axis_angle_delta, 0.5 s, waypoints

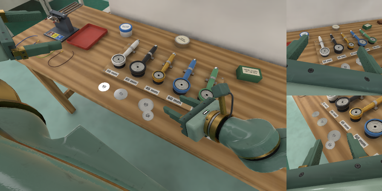R 376 83 147, 28 82 -51, 94 -33 -1, 55. L 286 436 308, 93 -26 -25, -31 -93 -18, 110. Camera 141 40 519, 46 31 -83, 56 -83 0

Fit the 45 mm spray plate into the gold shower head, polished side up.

right position: -2.1 6.4 -7.9; rotation: -0.34 0.15 -0.93 13.7
left position: 0.0 0.0 0.0; rotation: -0.54 -0.68 -0.50 0.1
